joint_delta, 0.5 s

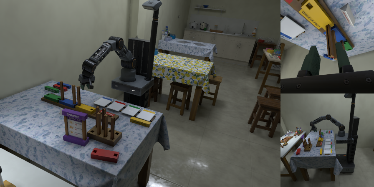R joints -1 43 70 -21 77 -59, 594 -59 256, -16 -35 -92, 91 -41 0, 34. Torso joints 553. Base. Camera 1620 806 839, -83 -36 -42, -43 90 8

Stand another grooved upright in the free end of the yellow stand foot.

R450499512472435356500 B500500500
